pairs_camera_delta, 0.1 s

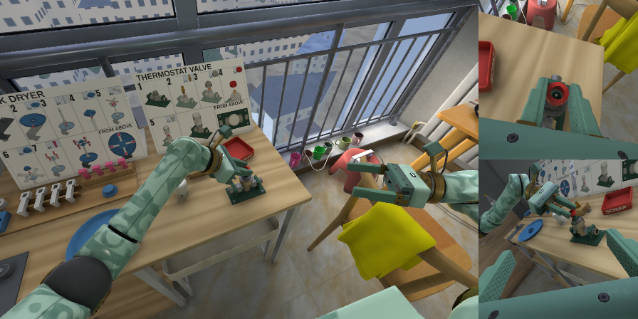R 275 44 487, -94 -10 32, 33 -42 84, 110. L 19 27 615, 69 18 70, 43 67 -60, 25. Camera 595, 0 -67 -74

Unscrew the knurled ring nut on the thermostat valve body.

R: position x=+0 y=+0 z=+0 | L: position x=+0 y=-10 z=-11 rotation rx=-0.1 ry=+0.1 rz=+0.0 grip=-25
